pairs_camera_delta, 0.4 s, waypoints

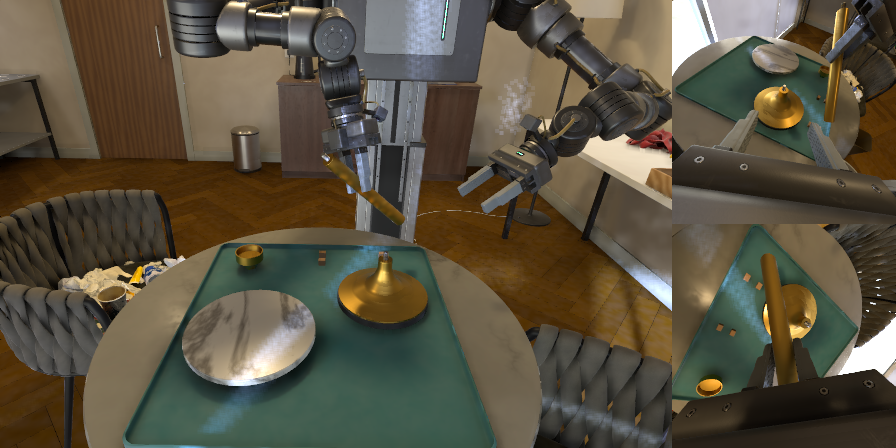R 45 -74 790, 18 97 15, 71 -2 -70, 25. L 264 -51 755, -82 58 4, -27 -44 86, 70. Base. Camera 1250, 2 -89 -46

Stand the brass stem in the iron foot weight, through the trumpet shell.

R: position x=+17 y=-38 z=-53 rotation rx=-15.9 ry=-21.2 rz=+5.6 grip=-9 | L: position x=+0 y=+0 z=+0 | base forward=+0 left=+0 turn_left=+0.0
